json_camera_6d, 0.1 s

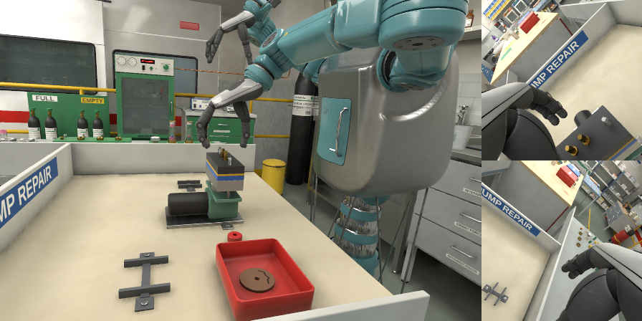R -30 -292 823, -6 97 24, -99 -3 -13, 96, tips 15 -12 123, 21 106 124, 4 106 125. L -34 -41 619, -7 97 23, 95 0 30, 69, tips 15 -5 124, 24 -89 126, 7 -88 125. Base. Camera 284, 6 -97 -24
{"right": {"position": [-0.030, -0.292, 0.823], "rotation": [0.122, 0.245, -0.962, -0.991, -0.032, -0.134], "gripper": 0.096, "thumb": [0.015, -0.012, 0.123], "index": [0.021, 0.106, 0.124], "middle": [0.004, 0.106, 0.125]}, "left": {"position": [-0.034, -0.041, 0.619], "rotation": [-0.290, -0.235, 0.928, 0.955, -0.004, 0.298], "gripper": 0.069, "thumb": [0.015, -0.005, 0.124], "index": [0.024, -0.089, 0.126], "middle": [0.007, -0.088, 0.125]}, "base": [0.000, 0.000, 0.000]}

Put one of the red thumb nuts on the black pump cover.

{"right": {"position": [-0.031, -0.292, 0.823], "rotation": [0.122, 0.245, -0.962, -0.991, -0.031, -0.133], "gripper": 0.096, "thumb": [0.015, -0.012, 0.123], "index": [0.021, 0.106, 0.124], "middle": [0.004, 0.106, 0.125]}, "left": {"position": [-0.034, -0.048, 0.617], "rotation": [-0.291, -0.234, 0.928, 0.955, -0.005, 0.298], "gripper": 0.069, "thumb": [0.015, -0.005, 0.124], "index": [0.024, -0.089, 0.126], "middle": [0.007, -0.088, 0.125]}, "base": [0.000, 0.000, 0.000]}
